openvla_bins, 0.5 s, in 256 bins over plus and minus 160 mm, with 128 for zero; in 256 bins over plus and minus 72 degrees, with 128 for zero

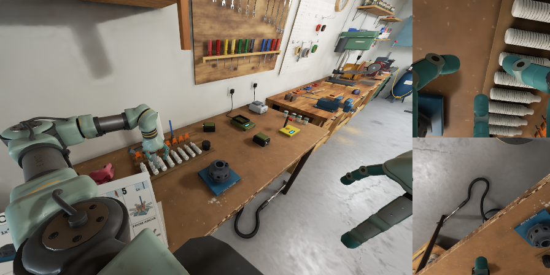R 302 141 239, 0 81 59, -79 -36 50, 142, tips 0 -82 147, 71 41 147, -71 41 147. L -233 112 662, 0 81 59, -96 -16 22, 51, tips 0 33 147, 29 -17 147, -29 -17 147. Base. Head 38 36. Camera 630, 0 -81 -59

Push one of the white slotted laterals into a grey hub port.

128 128 128 128 128 128 255 128 128 128 128 128 128 128 128 128 87 138 158 128 80 92 92 128 128 128 128 128 128 128 128 128 128 128 128 128 128
